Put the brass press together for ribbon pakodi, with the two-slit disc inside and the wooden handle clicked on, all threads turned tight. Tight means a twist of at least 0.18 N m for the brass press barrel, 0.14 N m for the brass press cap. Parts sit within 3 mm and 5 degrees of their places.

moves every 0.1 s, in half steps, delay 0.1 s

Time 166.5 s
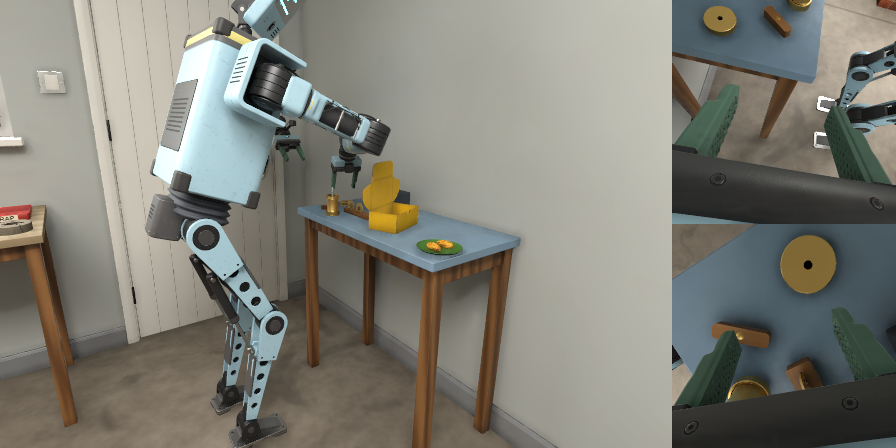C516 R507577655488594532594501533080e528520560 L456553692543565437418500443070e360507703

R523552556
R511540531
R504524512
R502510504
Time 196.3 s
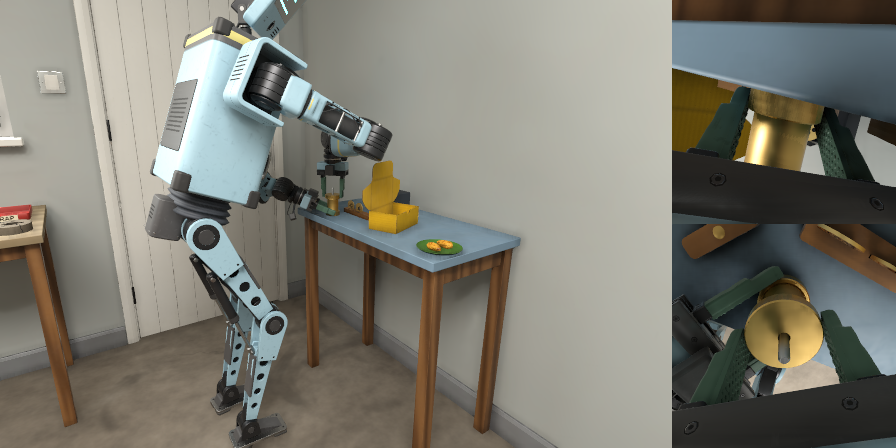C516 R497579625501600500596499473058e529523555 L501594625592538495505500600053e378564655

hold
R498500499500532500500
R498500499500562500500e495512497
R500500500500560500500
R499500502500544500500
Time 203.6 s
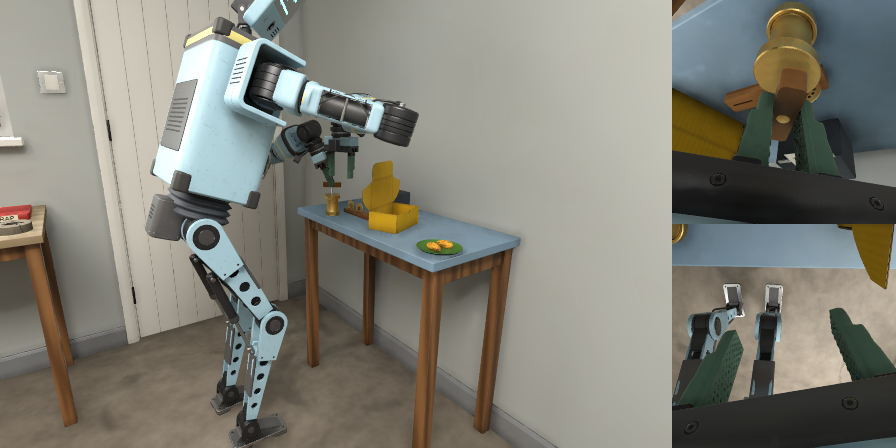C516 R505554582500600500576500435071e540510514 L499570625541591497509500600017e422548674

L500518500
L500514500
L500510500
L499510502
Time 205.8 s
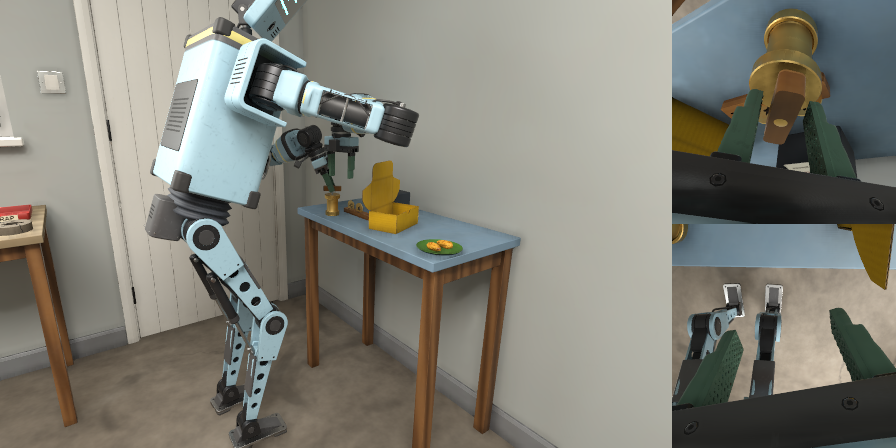C516 R505554582500600500576500435071e540510514 L499573625541591497509500600034e421549674

L498496499
L496490499
L490476501
L491462506e505494503
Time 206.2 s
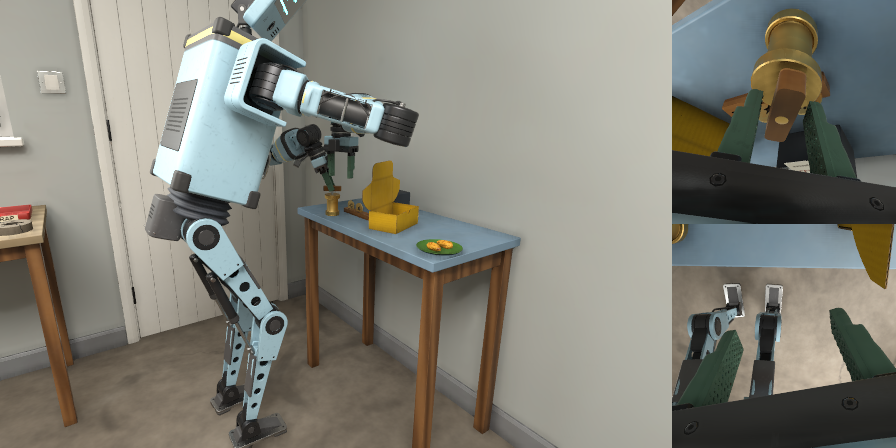C516 R505553582500600500576500435071e540510514 L498571625541591497509500600034e421548675

L517446521e525478509
L545436534e545448529
L556442539e550442530
L553456537
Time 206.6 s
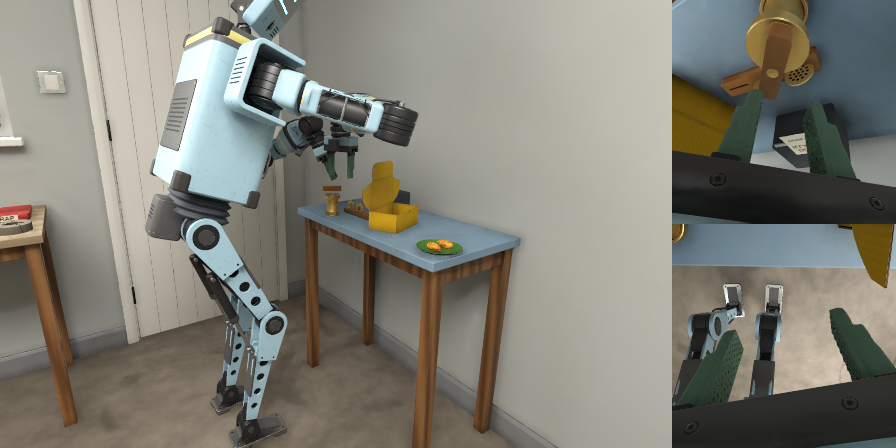C516 R505553582500600500576500435071e540510514 L503559630541591497509499600034e429539679

L539472525
L525482514
L510494507
L503498502
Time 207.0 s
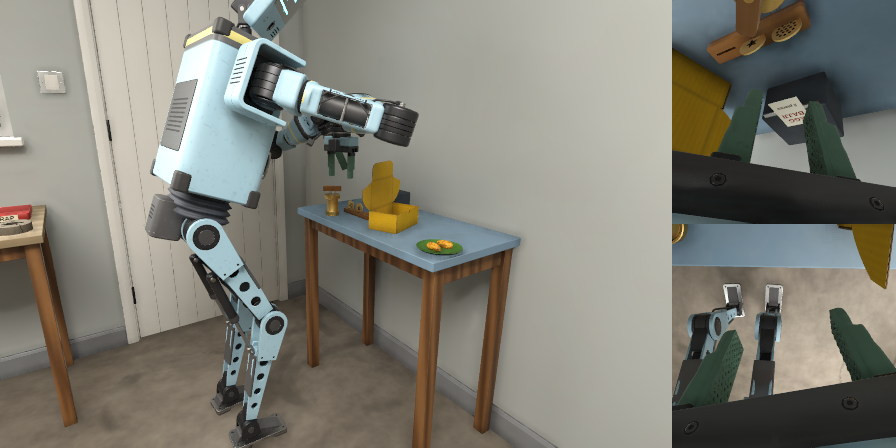C516 R505554582500600500576500435071e540510514 L511553635541591497509499600034e433535680

hold
hold
hold
hold
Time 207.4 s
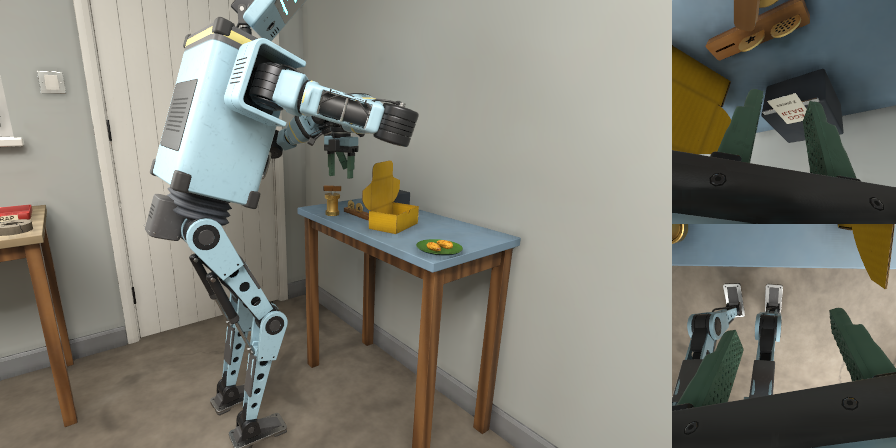C516 R505554582500600500576500435071e540510514 L511553635541591497509499600034e433535680

hold
hold
hold
hold
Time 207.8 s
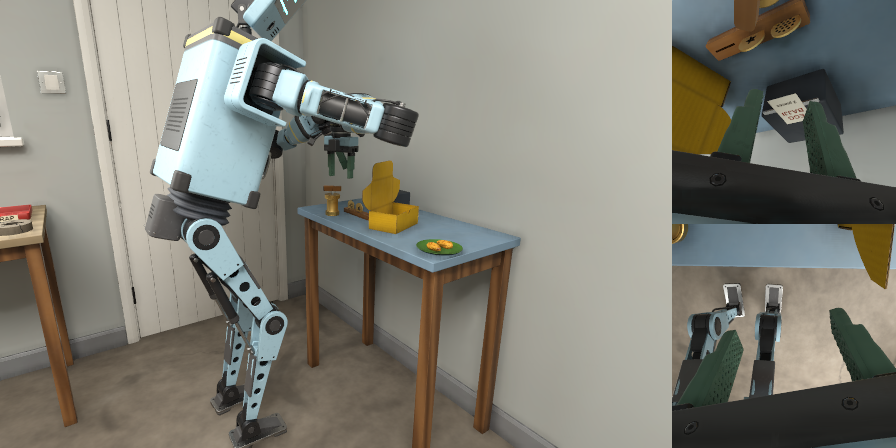C516 R505554582500600500576500435071e540510514 L511553635541591497509499600034e433535680

done
